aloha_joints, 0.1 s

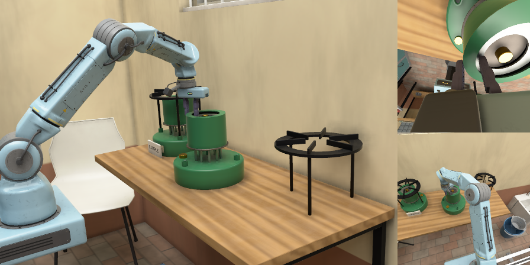R joints 9 42 35 75 -48 83 -27, 643 108 235, 0 0 -100, 50 -86 0, 26. Torso joints 471. Base. Camera -81 -1221 533, 48 84 -24, 86 -51 -7
[0.152, 0.729, 0.606, 1.314, -0.832, 1.451, -0.469, 0.36, 0.471, 0.000, 0.000, 0.000]

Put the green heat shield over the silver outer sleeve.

[0.149, 0.726, 0.606, 1.313, -0.833, 1.455, -0.469, 0.49, 0.471, 0.000, 0.000, 0.000]
